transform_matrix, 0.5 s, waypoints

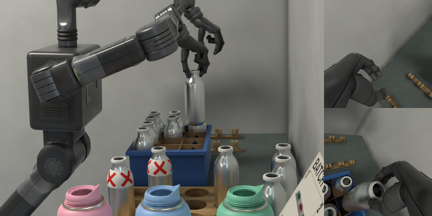R 407 157 1110, 0 0 -100, 79 61 0, 30, tips 15 23 124, 24 68 125, 6 67 125, -10 43 56, -22 42 51. L 450 440 1153, 0 0 -100, -96 26 0, 26, tips 15 -27 124, 21 -68 126, 4 -67 125, -9 -33 67, -20 -33 62. Base. Camera 550 -1673 1384, -14 97 -21, 99 13 -5
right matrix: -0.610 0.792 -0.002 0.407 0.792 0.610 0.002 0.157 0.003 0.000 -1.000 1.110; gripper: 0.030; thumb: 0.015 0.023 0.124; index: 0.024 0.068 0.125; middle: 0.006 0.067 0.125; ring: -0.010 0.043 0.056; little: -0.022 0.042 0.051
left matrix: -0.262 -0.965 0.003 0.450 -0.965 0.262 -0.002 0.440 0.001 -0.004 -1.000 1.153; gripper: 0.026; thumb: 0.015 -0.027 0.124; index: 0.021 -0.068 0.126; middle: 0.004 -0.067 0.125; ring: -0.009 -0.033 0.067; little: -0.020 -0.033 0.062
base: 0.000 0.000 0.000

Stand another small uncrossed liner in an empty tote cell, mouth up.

right matrix: -0.611 0.791 -0.001 0.405 0.791 0.611 0.039 0.153 0.031 0.023 -0.999 1.016; gripper: 0.015; thumb: 0.016 0.037 0.121; index: 0.023 0.059 0.123; middle: 0.006 0.060 0.122; ring: -0.010 0.044 0.056; little: -0.021 0.041 0.051
left matrix: -0.262 -0.965 0.003 0.450 -0.965 0.262 -0.003 0.441 0.002 -0.003 -1.000 1.153; gripper: 0.025; thumb: 0.016 -0.028 0.124; middle: 0.004 -0.066 0.124; ring: -0.010 -0.033 0.068; little: -0.020 -0.034 0.063
